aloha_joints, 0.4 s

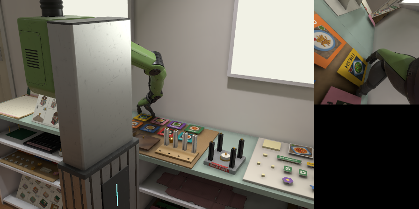R joints -38 62 50 16 50, 196 -724 25, 0 -38 -92, 100 -9 4, 95, tips 15 -8 124, 24 102 125, 6 102 125, -10 40 66. Torso joints 744. Base. Camera -686 597 685, 49 -80 -35, -85 -53 1
[-0.667, 1.087, 0.864, 0.287, 0.875, 0.98, 0.015, -0.008, 0.124, 0.024, 0.102, 0.125, 0.006, 0.102, 0.125, -0.010, 0.040, 0.066, 0.744, 0.000, 0.000, 0.000]

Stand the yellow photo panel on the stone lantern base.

[-0.670, 1.089, 0.874, 0.273, 0.872, 0.74, 0.015, 0.003, 0.124, 0.024, 0.093, 0.125, 0.006, 0.094, 0.125, -0.010, 0.040, 0.066, 0.744, 0.000, 0.000, 0.000]
